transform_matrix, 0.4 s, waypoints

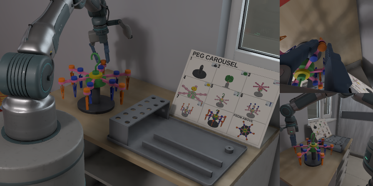R 756 158 163, 7 -13 -99, 56 -81 15, 25. Base. Camera -744 -704 835, 82 37 -44, 43 -90 3
matrix: 0.822 0.565 0.073 0.756 0.569 -0.812 -0.130 0.158 -0.014 0.149 -0.989 0.163; gripper: 0.025
base: 0.000 0.000 0.000

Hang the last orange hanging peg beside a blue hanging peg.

matrix: 0.822 0.564 0.076 0.755 0.569 -0.812 -0.129 0.158 -0.011 0.150 -0.989 0.157; gripper: 0.023
